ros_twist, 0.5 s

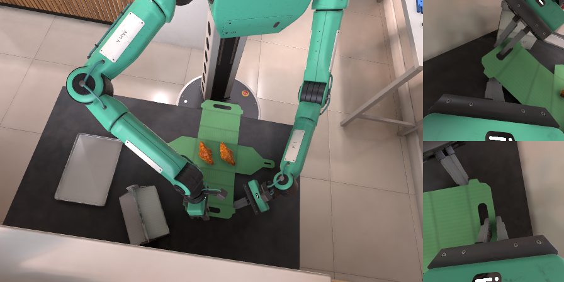R 697 -269 64, 45 24 -86, 87 -32 36, 14. L 689 -170 37, 15 -87 -47, -99 -17 0, 0. Base. Camera 767 -351 961, -34 16 -93, 20 97 9

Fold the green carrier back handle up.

right_twist: {linear: {x: 0.000, y: -0.001, z: -0.001}, angular: {x: 0.03, y: -0.01, z: 0.02}}
right_gripper: {position: 0.009}
left_twist: {linear: {x: 0.000, y: 0.001, z: 0.000}, angular: {x: 0.00, y: 0.00, z: 0.00}}
left_gripper: {position: 0.000}
cmd_vel: {linear: {x: 0.000, y: 0.000}, angular: {z: 0.000}}
